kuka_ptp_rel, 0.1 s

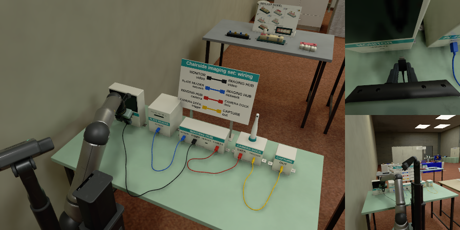R joints 107 26 43 88 -33 51 35, 169 -604 84, 1 -43 -90, -100 -1 -1, 20. Torso joints 280. Base. Camera -628 433 1071, 36 -72 -59, -90 -44 0

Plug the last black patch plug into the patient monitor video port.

PTP_REL {A1 -0.04, A2 0.09, A3 -0.04, A4 -0.09, A5 -0.01, A6 0.03, A7 -0.03}
GRIP(10.5)
